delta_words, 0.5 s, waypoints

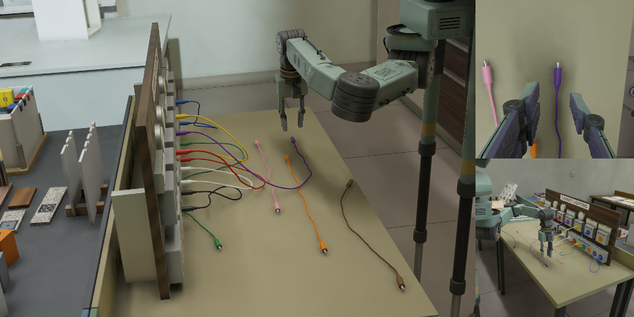R 116 649 1694, -1 99 12, 99 0 10, 35. Base. Camera 723, -3 41 91, 100 7 0

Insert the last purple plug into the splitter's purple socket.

R right 2 down 10 away 4 tipaway 0 close 1 B500501500
